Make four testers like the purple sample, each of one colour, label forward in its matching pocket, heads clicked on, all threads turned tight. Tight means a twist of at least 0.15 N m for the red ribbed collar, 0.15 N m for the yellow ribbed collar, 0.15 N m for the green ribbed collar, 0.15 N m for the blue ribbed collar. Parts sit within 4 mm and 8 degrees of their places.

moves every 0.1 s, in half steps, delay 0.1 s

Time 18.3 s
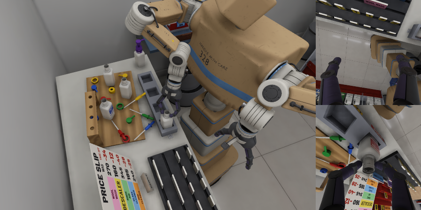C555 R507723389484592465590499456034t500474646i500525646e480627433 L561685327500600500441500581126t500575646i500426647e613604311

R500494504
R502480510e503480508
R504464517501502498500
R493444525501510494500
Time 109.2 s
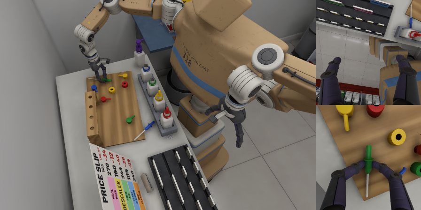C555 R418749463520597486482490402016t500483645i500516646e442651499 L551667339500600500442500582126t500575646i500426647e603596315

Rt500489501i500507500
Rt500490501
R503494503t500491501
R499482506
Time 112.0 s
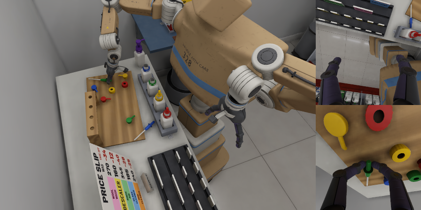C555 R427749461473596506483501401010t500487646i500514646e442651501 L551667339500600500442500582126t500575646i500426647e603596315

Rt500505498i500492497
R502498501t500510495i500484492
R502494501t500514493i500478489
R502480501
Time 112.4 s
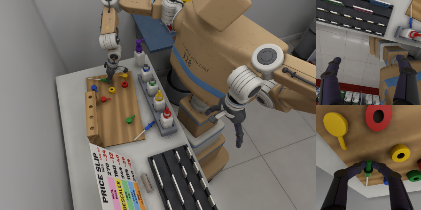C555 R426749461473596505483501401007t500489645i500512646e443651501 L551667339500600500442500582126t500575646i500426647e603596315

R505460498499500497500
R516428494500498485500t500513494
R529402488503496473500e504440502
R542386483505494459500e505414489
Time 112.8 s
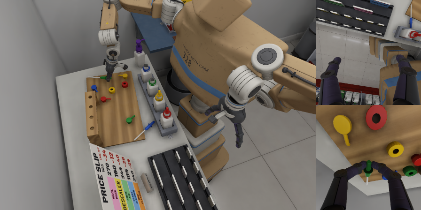C555 R429738460479598505484501401006t500489645i500512646e443643503 L551667339500600500442500582126t500575646i500426647e603596315

R553382479505492448500e507404473
R556384476503492442500e511410464
R558382477504492441500e513416454
R560384478502492440500e516422442
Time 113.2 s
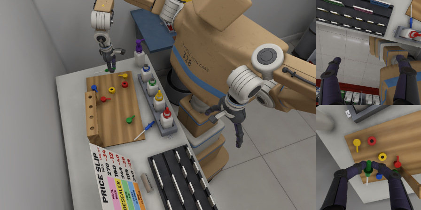C555 R442711456521598507493509401006t500489645i500512646e446624497 L551667339500600500442500582126t500575646i500426647e602596315

R563390475499492441500e518428432
R572396470498492438500e519438421
R582410466497492436500e518452417
R597432461495494435500e507480429
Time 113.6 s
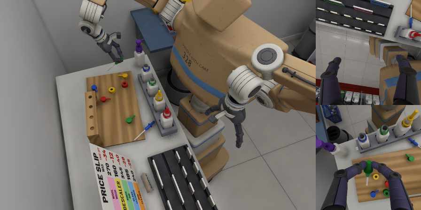C555 R455691451555583509502509400006t500489645i500512646e450611484 L551667339500600500442500582126t500575646i500426647e602596315

R610452458495494435500e489518456
R611476459496496437500e466560488
R608492462494496443500
R584496473495498456500
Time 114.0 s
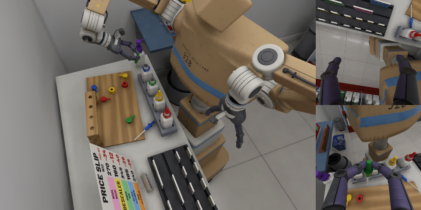C555 R478682441585552510510504401006t500489645i500512646e445621481 L551667338500600500442500582126t500575646i500426647e603596315

R553498484497502472500
R527498492
R512498497498502495500
hold
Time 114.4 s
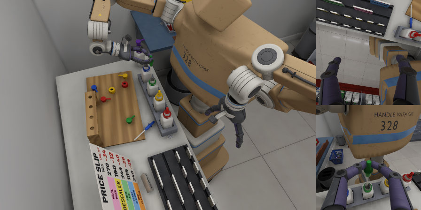C555 R488682438592537510510500401006t500489645i500512646e442630483 L551667339500600500442500582126t500575646i500426647e603596315

hold
hold
hold
R503500503
hold
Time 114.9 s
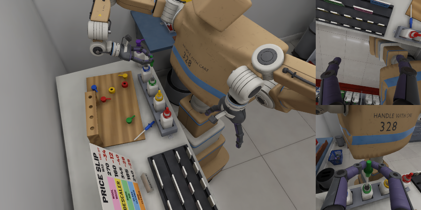C555 R487682438593536509510500400006t500489645i500512646e442630484 L551667339500600500442500582126t500575646i500426647e603596315

hold
R504498502
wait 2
R504512502
R506530502497500501500
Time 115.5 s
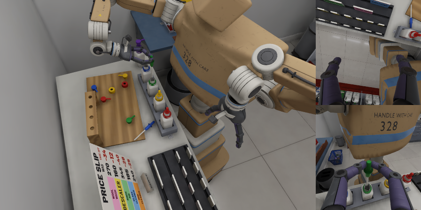C555 R488683438593536509510500400006t500489645i500512646e442631484 L551667339500600500442500582126t500575646i500426647e603596315

R506556501
R504576502
R502582501
R502580501
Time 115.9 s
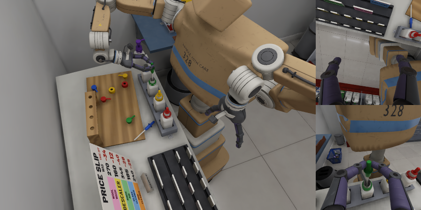C555 R488698438593536509510499401006t500489645i500512646e440639480 L551667339500600500442500582126t500575646i500426647e603596315

R504570502
R503558503
R501542503
R502534501
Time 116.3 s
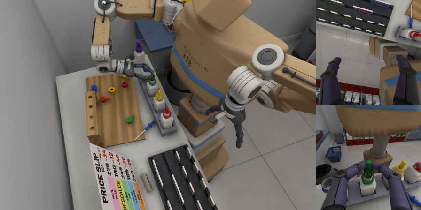C555 R488711438593536509510499401006t500489645i500512646e439646475 L551667339500600500442500582126t500575646i500426647e603596315

R502518501
hold
hold
hold
hold
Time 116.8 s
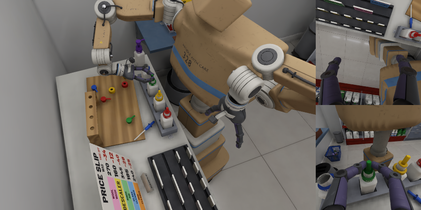C555 R488714438593537509510499401006t500489645i500512646e439647475 L551667339500600500442500582126t500575646i500426647e603596315

hold
R502496501
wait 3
Rt500507497i500489496
Rt500501500i500499500
Rt500498500i500502500
Rt500496500i500504500
Rt500492500i500507500
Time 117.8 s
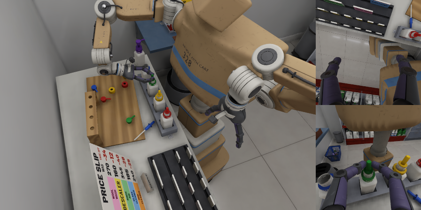C555 R488714438593537509510499401011t500487646i500514646e439647475 L551667339500600500442500582126t500575646i500426647e603596315

Rt500491500i500508500
Rt500494500i500505500
hold
hold
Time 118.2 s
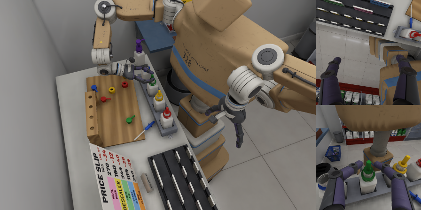C555 R488714438593537509510499401026t500479646i500521646e439647475 L551667339500600500442500582126t500575646i500426647e603596315

hold
R487492499
R472484494499498502500
R460478476494496508500
R461478455487494516500t500503500i500497500
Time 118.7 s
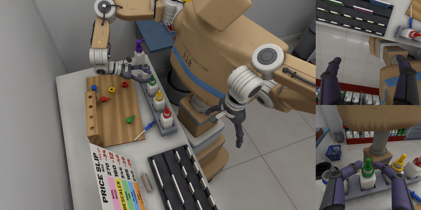C555 R481711435591541509512496401026t500479646i500521646e440643470 L551667339500600500442500582126t500575646i500426647e603596315

R481486422475486528500t500503499i500495499
R507500398466478540500t500502500i500498500e518470447
R518524392464472548500t500504499i500494498e521476435
R520550398463470550500t500498501i500501501e527484427
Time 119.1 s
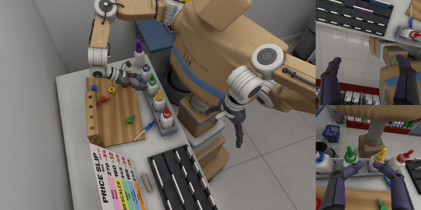C555 R480713416576564511530481406019t500482645i500517646e443637458 L551667339500600500442500582126t500575646i500426647e603596315

R519570406466466549500t500504499i500493498e531500418
R518580417469464547500t500499501i500502501e539510414
R517586425474464545500i500502501e549514410
R514580436478468541500
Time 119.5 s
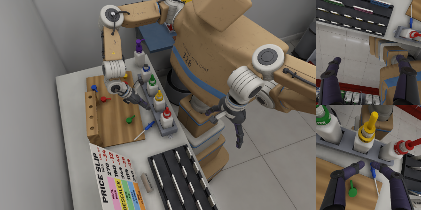C555 R483730397547587511560478423017t500482646i500516646e452638439 L551667338500600500442500582126t500575646i500426647e603596315

R512560453484474532500
R508538471491484522500
R503518488495492511500
R500506500
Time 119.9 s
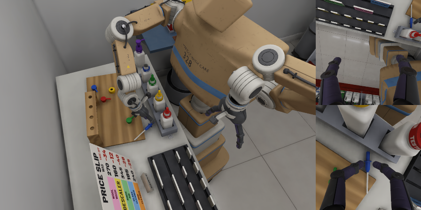C555 R484740389531595510573483434019t500482646i500518646e459640429 L551667338500600500442500582126t500575646i500426647e602596315

hold
hold
hold
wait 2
R500498504
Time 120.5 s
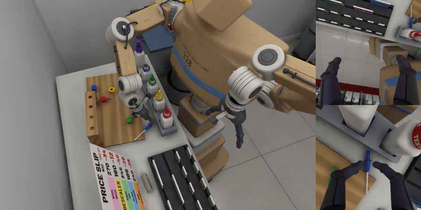C555 R484740390530595510573483434019t500482646i500518646e459640430 L551667338500600500442500582126t500575646i500426647e603596315

hold
R500498504
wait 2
R503508503
R507522505
R512536507498500499500
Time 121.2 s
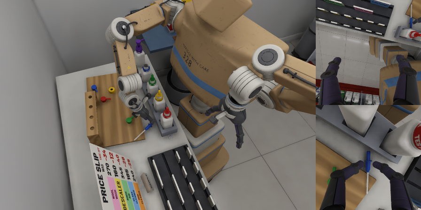C555 R485742390530595510573483434019t500482646i500518646e459642429 L551667338500600500442500582126t500575646i500426647e603596315

R514546508t500505500i500495500
R513540506
R511528505t500505500i500495500
R507512505t500505500i500495500
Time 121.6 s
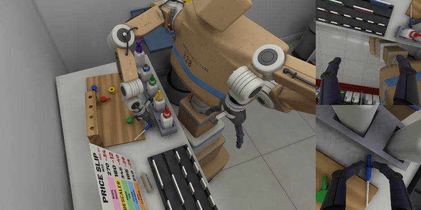C555 R487751391531595509573483434012t500486646i500514647e460649428 L551667338500600500442500582126t500575646i500426647e603596315

Rt500502500i500498500
Rt500504498i500491496
Rt500509496i500482492
Rt500513493i500477488
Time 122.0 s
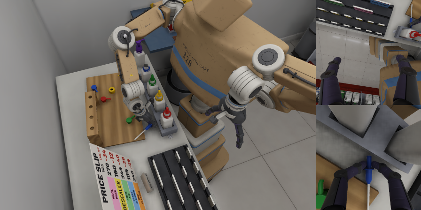C555 R487752391531595509573483434008t500488645i500513647e460649428 L551667338500600500442500582126t500575646i500426647e603596315

Rt500513494
Rt500514494
Rt500512495i500481491
Rt500513494i500479490
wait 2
Re504494495
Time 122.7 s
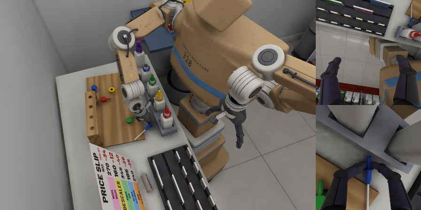C555 R488752391531595509573483434006t500489645i500512646e460649428 L551667338500600500442500582126t500575646i500426647e603596315

Re509482489
Re514476487
R499494502t500512495i500480491e519474486
R493478501t500510496i500482492e509470495
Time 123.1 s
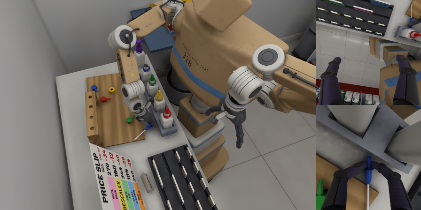C555 R488752391531595509573483434006t500489645i500512646e463644426 L551667338500600500442500582126t500575646i500426647e603596315

R487452505500504496500t500506498i500489496e489462515
R482422516497512488500t500505498i500491496e465448546
R482400531495522476500e444442578
R485388550496532463500t500507497i500488495
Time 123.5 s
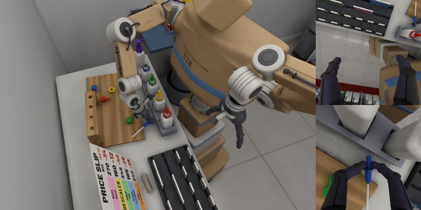C555 R485740393536593506568478430007t500488646i500512646e456633435 L551667338500600500442500582126t500575646i500426647e602596315

R490386563497538455500t500509496i500486494
R492386569500538450500t500511496i500484493
R492386569503536447500t500512495i500482492
R491390566506534446500t500513494i500480490
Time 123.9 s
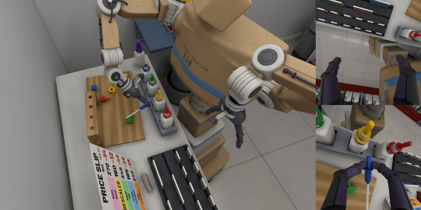C555 R483716405563577491537459416006t500489645i500512646e443629466 L551667339500600500442500582126t500575646i500426647e603596315

R492388569509532443500t500514494i500479490e486512629
R493390571512528442500
R495402578513524438500t500513494
R492420595517522431500
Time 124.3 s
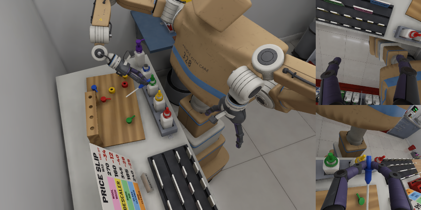C555 R482692419585548477499458409006t500489645i500512646e442633493 L551667339500600500442500582126t500575646i500426647e603597315

R491442612519520425500
R491472622521514426500
R492496614517508435500
R497504577512502457500
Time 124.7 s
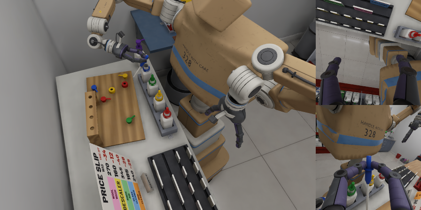C555 R480681442595504468470479407006t500489645i500512646e448645514 L551667339500600500442500582126t500575646i500426647e603597315

R501506544508498477500
R501508529505498483500
R501508529504498485500t500512495i500480491
R502506531504498486500t500507497i500487495
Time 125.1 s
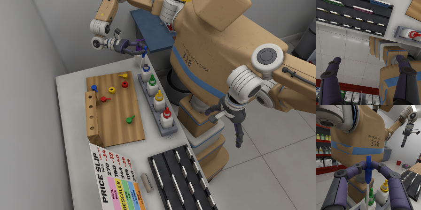C555 R479682452594488467466489407006t500489645i500512646e448645514 L551667339500600500442500582126t500575646i500426647e602597315

R499506528502500486500t500505498i500490496e506510511
R501506529504500485500e522528535
R502506536504498485500e524534536
R502506540505498483500i500490496e518532525
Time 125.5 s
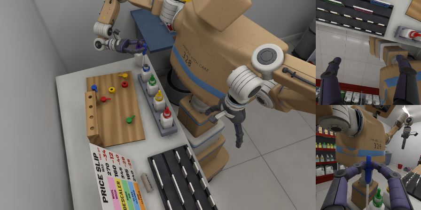C555 R479684459592479467465496406007t500488646i500512646e451649519 L551667339500600500442500582126t500575646i500426647e603597315

R502504527503500488500e510520513
R502500510e504512506
Re500502500
R504498500500500500500
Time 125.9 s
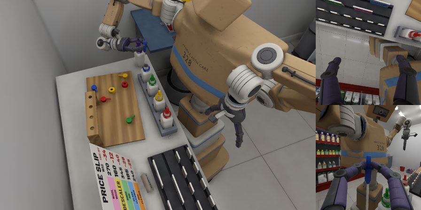C555 R478685463590473467466500406007t500488646i500512646e452652521 L551667339500600500442500582126t500575646i500426647e602596315

hold
hold
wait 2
R505498498
hold
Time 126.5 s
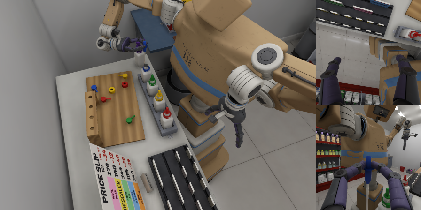C555 R478685463590473467466500406007t500488646i500512646e452652521 L551667339500600500442500582126t500575646i500426647e602596315

hold
R503496499
hold
R504502500501500498500
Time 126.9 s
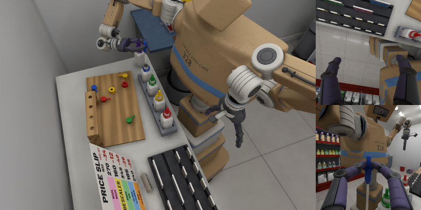C555 R478685463590473467466500406007t500488646i500512646e452652521 L551667339500600500442500582126t500575646i500426647e602596315

R504518500501500494500
R503538499499500493500e491538481
R503562499e487552470
R504578502t500507497e484556461
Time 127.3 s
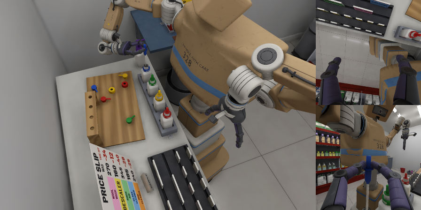C555 R478695463589469468466500406007t500488646i500512646e450659517 L551667339500600500442500582126t500575646i500426647e602596315

R504582502500500500500t500508497i500487495
R504578500t500510496i500485494
R504566500t500511495i500483492
R504552500t500513494i500481491
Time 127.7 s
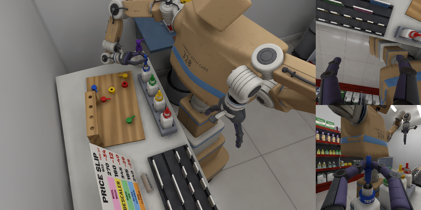C555 R479710463589468468466501406006t500488646i500512646e448670508 L551667339500600500442500582126t500575646i500426647e602596315

R503540499t500514493i500479489
R503530499t500510496i500484493
Rt500505498i500490496
Ri500491496
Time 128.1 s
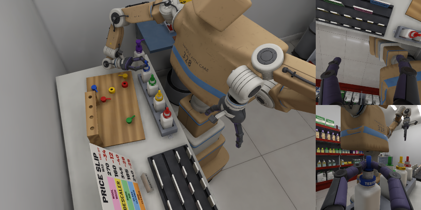C555 R479717463589468468466500406007t500488646i500512646e449675504 L551667339500600500442500582126t500575646i500426647e602596315

hold
hold
Rt500504499i500494498
Rt500501500i500499500
Rt500498500i500502500
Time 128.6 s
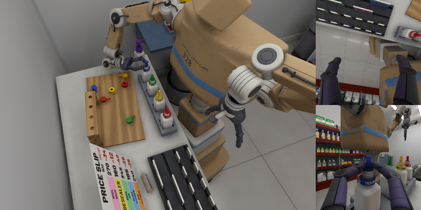C555 R479717463589469468466501406008t500487646i500512646e449675504 L551667339500600500442500582126t500575646i500426647e602596315

Rt500496500i500504500
Rt500492500i500508500
Rt500492500
Rt500495500
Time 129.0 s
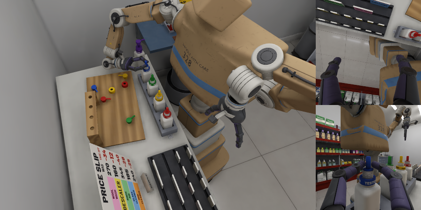C555 R479717463589469468466501406019t500482646i500517646e449675504 L551667339500600500442500582126t500575646i500426647e602596315

hold
hold
hold
R504482500 L498498484
R503462499499500502500 L492498468
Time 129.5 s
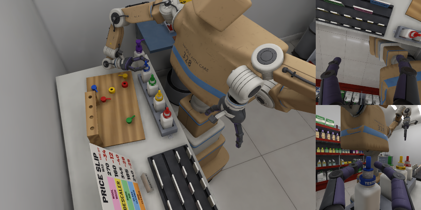C555 R479716463589469468466501406026t500478646i500521647e448674505 L550667338500600500443500582126t500575646i500426647e602597315

R493440491495504511500 L491498461
R488426486491508516500 L492500464
R493448491493506512500e498452521 L498500480
R500478496e492470494 L501498494
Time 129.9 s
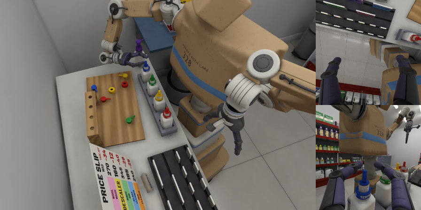C555 R477704461590474466463494407026t500478646i500521647e448663511 L548667331500600501442500582126t500575646i500426647e601598313

Re487484479
R501498498500500500500t500498500i500502500e488488477
R481488479486508527500t500491500i500509500e491464492
R453474447466520564500i500509500e497432512 L504498500
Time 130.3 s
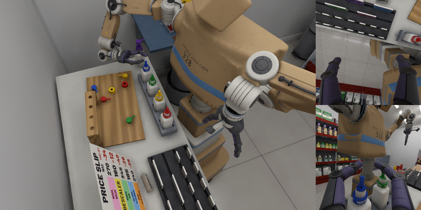C555 R475703458591480464461486409030t500476646i500523647e445657508 L548667331500600500442500582126t500575646i500426647e601598314

R449476441460520572500e496428500 Le496500498
R460488457468510558500e494444484
R466498468477504549500e494462484
R467500471478502545500e497470488
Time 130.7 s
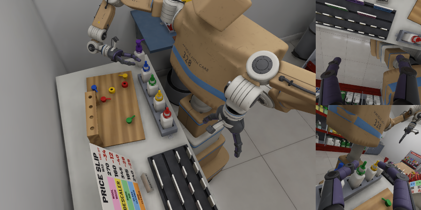C555 R466701449590509456466451420044t500470646i500530647e445645507 L548667330500600500442500582126t500575646i500426647e601598313

R470502474479500543500e498474488
R464506472479494550500e492470477
R450514465474486565500e490464463
R442518462471480572500e493458460
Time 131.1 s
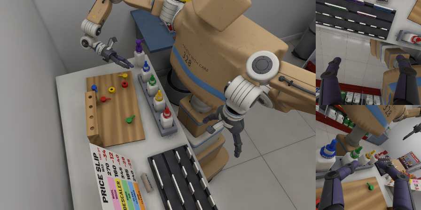C555 R457704443583533455489431429044t500469646i500530647e444638503 L548667331500600500442500582126t500575646i500426647e601598313

R450516470475480563500e498464469
R457514477482480553500e497476471
R452518479484472556500e495478461
R445524476484464563500e495480452
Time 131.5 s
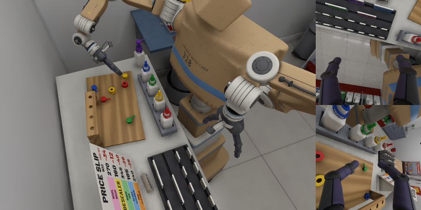C555 R445709437568561459534424444044t500469646i500530647e443632495 L548667331500600500442500582126t500575646i500426647e601598313

R442526477487460562500e495484452
R445528481490458559500e496490455
R454526487494460550500e496498459
R455528487498460545500e496504455
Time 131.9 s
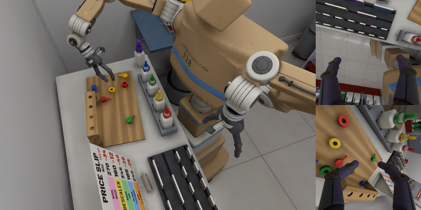C555 R431717432545584471580447470044t500469646i500530647e442630486 L548667330500600500442500582126t500575646i500426647e601598313

R443544486503446554500e494514439
R430562485506434561500e493530425
R426570484511428559500e495540426
R436566488515432550500e499548428
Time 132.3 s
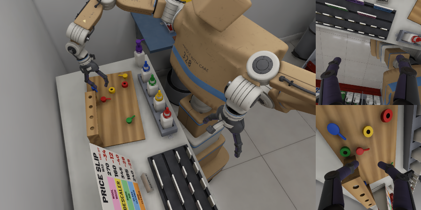C555 R418727430521597487598479504044t500469646i500530647e441635473 L548667330500600500442500582126t500575646i500426647e601598313

R454550491515448537500e502538444
R475528498510472522500e503524467
R489512500506486511500e501516483 Le497494503
hold
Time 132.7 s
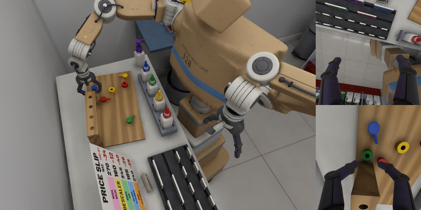C555 R408737428501600500594499535044t500469646i500530647e441641465 L548667330500600500442500582126t500575646i500426647e601598314

hold
hold
hold
hold
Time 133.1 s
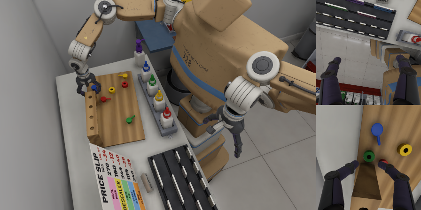C555 R408737428500600500593500536044t500469646i500530647e441641465 L548667330500600500442500582126t500575646i500426647e601597314

R501498503
hold
R503498503
hold
hold
